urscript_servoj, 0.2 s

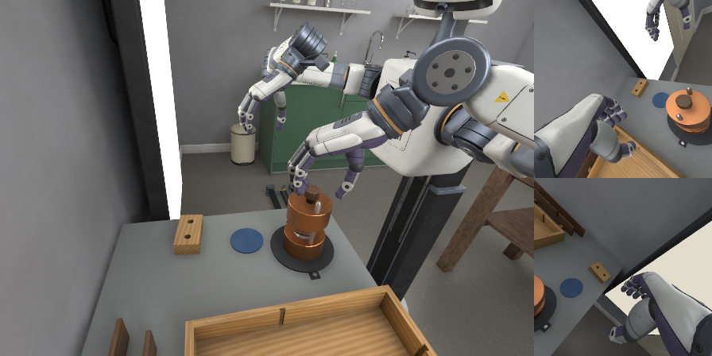R joints 92 25 -69 114 -116 100 -108, 499 -15 271, 1 0 -100, 98 18 0, 71, tips 15 4 124, 21 89 125, 4 90 126, -12 90 122, -28 92 108. L joints 122 78 -98 120 98 -69 11, 470 290 288, 4 2 -100, -84 54 -2, 45, tips 15 -17 124, 21 -76 125, 4 -77 125, -12 -77 122, -28 -79 110. Torso joints 679. Camera 655 618 529, -22 -81 -54, -97 22 7
servoj([1.6139, 0.4325, -1.2116, 1.9896, -2.0279, 1.7432, -1.8913]) # right
rq_move(67) # right
set_thumb([0.015, 0.004, 0.124]) # right
set_index([0.021, 0.089, 0.125]) # right
set_middle([0.004, 0.090, 0.126]) # right
set_ring([-0.012, 0.090, 0.122]) # right
set_little([-0.028, 0.092, 0.108]) # right
servoj([2.1283, 1.3575, -1.7177, 2.0878, 1.7162, -1.2060, 0.1916]) # left
rq_move(136) # left
set_thumb([0.015, -0.017, 0.124]) # left
set_index([0.021, -0.076, 0.125]) # left
set_middle([0.004, -0.077, 0.125]) # left
set_ring([-0.012, -0.077, 0.122]) # left
set_little([-0.028, -0.079, 0.110]) # left
set_torso([0.679])

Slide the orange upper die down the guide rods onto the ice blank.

servoj([1.6145, 0.4320, -1.2116, 1.9886, -2.0275, 1.7434, -1.8919]) # right
set_thumb([0.015, 0.003, 0.125]) # right
set_ring([-0.012, 0.089, 0.122]) # right
set_little([-0.027, 0.092, 0.108]) # right
servoj([2.1578, 1.3567, -1.7454, 2.0829, 1.7203, -1.2058, 0.1859]) # left
rq_move(137) # left
set_index([0.021, -0.077, 0.125]) # left
set_little([-0.028, -0.079, 0.109]) # left
